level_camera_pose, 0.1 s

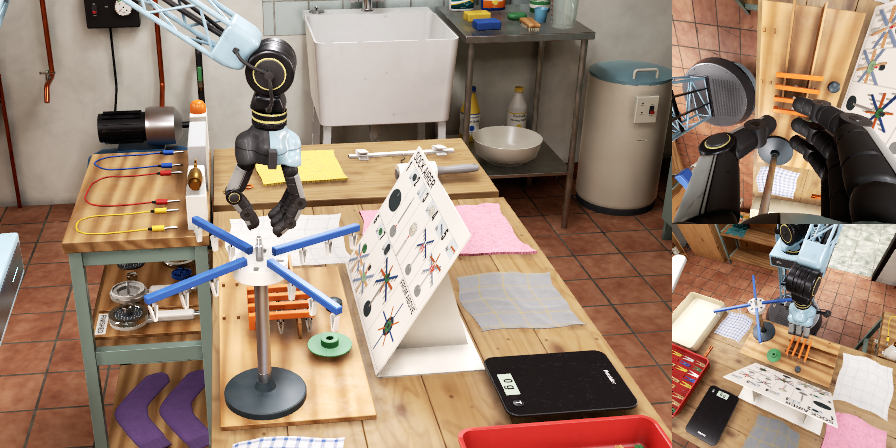R -129 686 1500, -7 100 2, 98 7 19, 19, tips 0 -22 176, 30 20 177, 0 20 178, -30 20 178. Camera 1714, 0 42 91, 100 0 0
R468672625493600502598507519019t500500500i500500500m500500500r500500500

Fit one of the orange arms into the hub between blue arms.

R469677629495600504583502555019
